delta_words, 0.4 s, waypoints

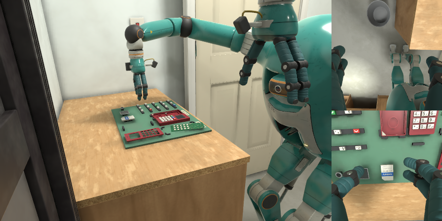R -119 237 888, 0 100 0, 34 0 -94, 64, tips 0 -46 146, 12 35 147, -12 35 147. L 198 111 434, 0 100 0, -31 0 95, 126, tips 0 75 145, 12 -74 147, -12 -74 147. Base. Camera 354, -2 33 94, 100 5 0

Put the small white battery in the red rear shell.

R left 19 down 13 near 6 tipnear 1 close 27t500517500i500487500m500487500
